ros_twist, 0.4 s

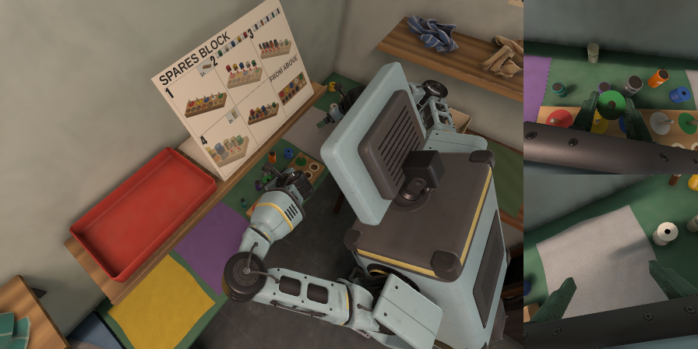R 515 -366 87, 49 -14 -86, -26 -96 1, 110. L 554 44 107, 68 -18 -71, -24 -97 0, 37. Base. Camera 235 456 969, 35 -41 -84, -82 -57 -6

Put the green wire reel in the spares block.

right_twist: {linear: {x: 0.000, y: 0.000, z: 0.000}, angular: {x: 0.00, y: 0.00, z: 0.00}}
right_gripper: {position: 0.110}
left_twist: {linear: {x: -0.056, y: -0.158, z: 0.002}, angular: {x: 0.04, y: 0.14, z: -0.14}}
left_gripper: {position: 0.026}
cmd_vel: {linear: {x: 0.000, y: 0.000}, angular: {z: 0.000}}
